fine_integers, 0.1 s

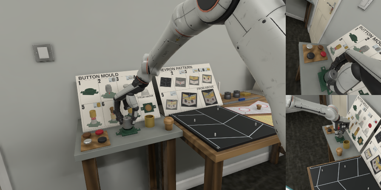R 751 -114 60, 0 0 -100, 91 42 0, 35, tips 21 35 177, 34 92 179, 9 90 177, -14 61 79, -32 59 72. Camera 117 244 373, 78 -57 -26, -60 -80 -6
75121,-11376,5952,-16941,-26422,53,3451,2138,3497,17676,3398,9155,17857,884,9000,17744,-1442,6118,7912,-3165,5919,7186

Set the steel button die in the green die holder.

75031,-11364,5902,-16937,-26419,55,1967,2419,6694,16756,3089,7278,17268,851,7775,17252,-1492,6102,7946,-3108,5917,7176
